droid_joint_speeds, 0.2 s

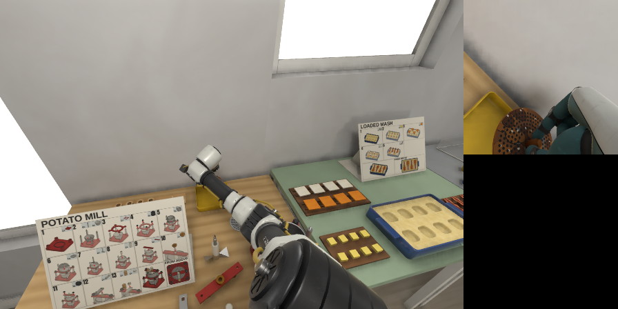R joints 23 41 69 12 -67 28, 481 -629 143, -10 -14 -99, 76 -65 2, 0, tips 16 36 124, 17 57 126, 6 45 63, -10 43 56, -22 42 51. Torso joints 445. Base. Camera 38 -82 746, 43 -71 -56, -86 -52 0

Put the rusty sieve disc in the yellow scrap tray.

[0.06, -0.27, -0.68, -0.30, 0.58, 0.10, 1.00, 0.000, 0.000, 0.000, 0.000, 0.000, 0.000, 0.000, 0.000, 0.000, 0.000, 0.000, 0.000, 0.000, 0.000, 0.000, 0.000, 0.000, 0.000, 0.00]
